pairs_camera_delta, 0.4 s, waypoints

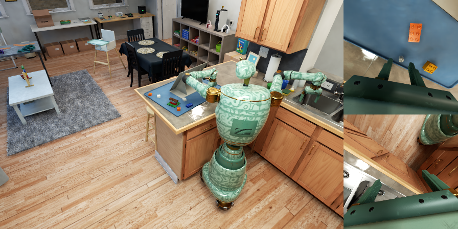R 1145 -117 1687, 0 80 60, -99 -8 9, 110. L 396 -231 2031, -1 80 60, 54 -50 68, 43. Base. Camera 1098, 0 -80 -60

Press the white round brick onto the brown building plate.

R: position x=+0 y=+0 z=+0 | L: position x=+2 y=+24 z=+19 rotation rx=+0.5 ry=+0.0 rz=+0.0 grip=-16 | base forward=+0 left=+0 turn_left=+0.0
